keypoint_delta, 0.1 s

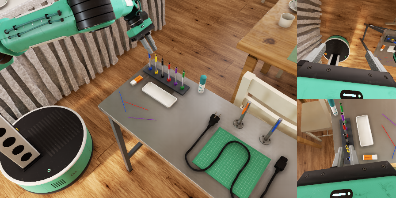R -20 676 777, 47 79 -41, -65 0 -76, 17. L -301 430 1062, 0 100 0, 75 0 -66, 110. Camera 821, -4 80 60, 100 5 0

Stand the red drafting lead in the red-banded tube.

R503477480477519518478518517 L499500500501499499501499499
